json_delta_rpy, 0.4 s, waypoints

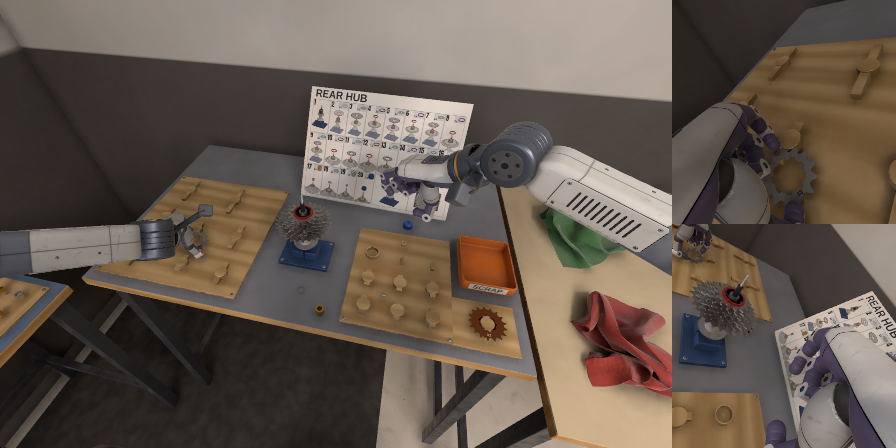R 590 -5 196, 10 18 -98, 49 85 21, 30, tips 16 16 107, 16 79 108, 6 44 75, -10 40 66, -21 39 60. L 557 483 7, 29 -6 -96, -66 -73 -15, 34, tips 15 -13 111, 15 -80 112, 6 -44 74, -10 -40 66, -22 -39 59. Base. Head 13 45. Camera 128 18 596, 68 16 -71, 23 -97 0

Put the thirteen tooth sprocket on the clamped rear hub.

{"right": {"position": {"x": 0.6, "y": 0.4, "z": -0.5}, "thumb": {"thumb_x": -0.4, "thumb_y": 0.5, "thumb_z": 0.1}, "index": {"index_x": -0.2, "index_y": -0.2, "index_z": -0.1}, "middle": {"middle_x": 0.0, "middle_y": -0.3, "middle_z": 0.3}, "ring": {"ring_x": -0.1, "ring_y": 0.1, "ring_z": -0.2}, "little": {"little_x": 0.2, "little_y": 0.4, "little_z": 0.0}}, "left": {"position": {"x": 0.3, "y": -0.2, "z": -2.9}, "rotation": {"roll": -0.1, "pitch": 0.1, "yaw": 0.0}, "grip": 0.30, "thumb": {"thumb_x": 1.0, "thumb_y": -4.1, "thumb_z": -4.2}, "index": {"index_x": 0.6, "index_y": 2.6, "index_z": -3.7}, "middle": {"middle_x": -0.3, "middle_y": 0.0, "middle_z": -0.8}, "ring": {"ring_x": -0.1, "ring_y": 0.0, "ring_z": 0.0}, "little": {"little_x": 0.2, "little_y": -0.1, "little_z": 0.0}}, "base": {"forward": 0.0, "left": -0.1, "turn_left": 0.0}}
